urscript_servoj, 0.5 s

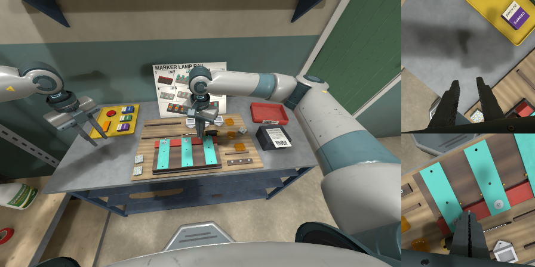R joints 84 24 -83 111 87 -97 -60, 529 -51 110, 0 -1 -100, 55 84 -1, 2. L joints 116 62 -117 117 -81 81 -77, 517 369 148, 0 0 -100, 78 -62 0, 33. Torso joints 635. Base. Camera 133 -7 577, 65 -7 -76, -11 -99 0
servoj([1.4730, 0.4171, -1.4451, 1.9400, 1.5137, -1.6877, -1.0511]) # right
rq_move(251) # right
servoj([2.0257, 1.0889, -2.0501, 2.0401, -1.4205, 1.4166, -1.3494]) # left
rq_move(189) # left
set_torso([0.635])
set_base([0.000, 0.000, 0.0000])

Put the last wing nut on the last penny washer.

servoj([1.4771, 0.2622, -1.4921, 1.7938, 1.4859, -1.6392, -1.8329]) # right
rq_move(255) # right
servoj([2.0263, 1.0877, -2.0495, 2.0411, -1.4196, 1.4167, -1.3476]) # left
set_base([0.000, 0.000, -0.0002])
